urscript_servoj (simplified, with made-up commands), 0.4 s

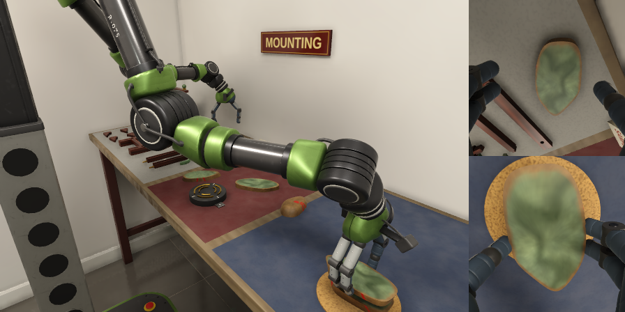R joints 67 13 76 -144 74 -70, 334 -652 59, -2 0 -100, -100 3 2, 65, tips 0 -41 145, 12 41 147, -12 42 147. L joints 11 30 57 33 -61 122, 686 278 89, 0 0 -100, 79 -61 0, 92, tips 0 55 145, 12 -54 147, -12 -54 147. Torso joints 789. Base. Camera -98 -883 480, 53 76 -38, 81 -59 -4
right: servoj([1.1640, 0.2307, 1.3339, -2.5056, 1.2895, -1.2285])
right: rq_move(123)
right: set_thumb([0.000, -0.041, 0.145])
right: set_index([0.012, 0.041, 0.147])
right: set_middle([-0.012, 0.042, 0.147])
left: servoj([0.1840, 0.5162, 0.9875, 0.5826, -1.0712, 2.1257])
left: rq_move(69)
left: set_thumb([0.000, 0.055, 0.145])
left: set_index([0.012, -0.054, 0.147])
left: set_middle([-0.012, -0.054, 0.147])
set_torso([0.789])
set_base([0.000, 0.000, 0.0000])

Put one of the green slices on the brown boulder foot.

right: servoj([1.1590, 0.2430, 1.2819, -2.5032, 1.2639, -1.2546])
right: rq_move(152)
right: set_thumb([0.000, -0.017, 0.141])
right: set_index([0.012, 0.022, 0.144])
right: set_middle([-0.012, 0.022, 0.144])
set_base([0.000, 0.000, -0.0002])
